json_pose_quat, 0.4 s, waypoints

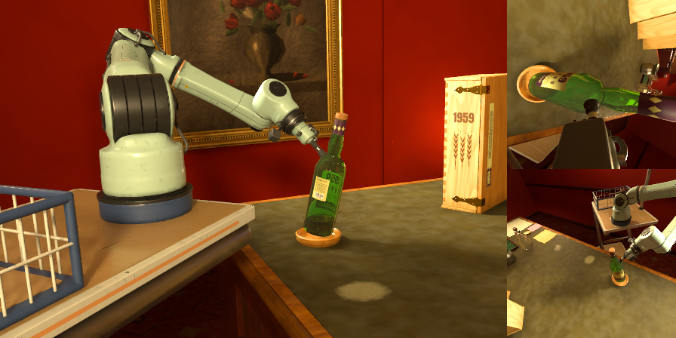R 722 -236 222, -2 -70 -71, -2 -71 71, 0. Camera -445 -675 441, 86 47 -19, 47 -88 -5
{"arm": {"position": [0.722, -0.236, 0.222], "rotation": [0.381, 0.924, -0.016, -0.006], "gripper": 0.000}}

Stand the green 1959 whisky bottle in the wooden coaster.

{"arm": {"position": [0.722, -0.237, 0.209], "rotation": [0.381, 0.924, -0.016, -0.005]}}
